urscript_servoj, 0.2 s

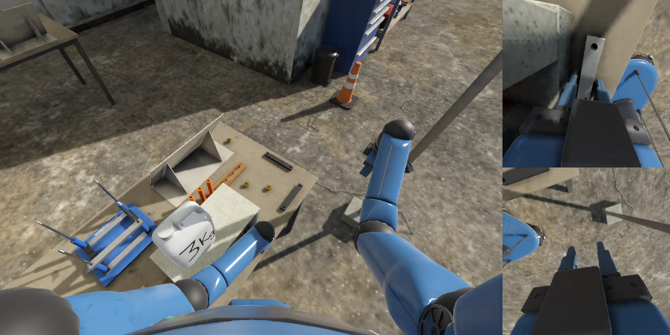R joints 23 30 81 -1 -102 -70, 593 -434 292, 14 -7 -99, 72 -68 14, 40. L joints -42 10 60 -12 -72 7, 396 -7 17, 12 15 -98, -61 -77 -20, 34. Torso joints 784. Base. Head 0 54. Camera 103 0 980, 58 0 -81, 0 -100 0
servoj([0.3992, 0.5267, 1.4114, -0.0096, -1.7866, -1.2187]) # right
rq_move(145) # right
servoj([-0.7271, 0.1775, 1.0522, -0.2077, -1.2494, 0.1258]) # left
rq_move(162) # left
set_torso([0.784])
set_base([0.000, 0.000, 0.0000])
set_head([0.0009, 0.9481])

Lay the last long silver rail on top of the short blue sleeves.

servoj([-0.7274, 0.1781, 1.0507, -0.2083, -1.2487, 0.1266]) # left
rq_move(254) # left
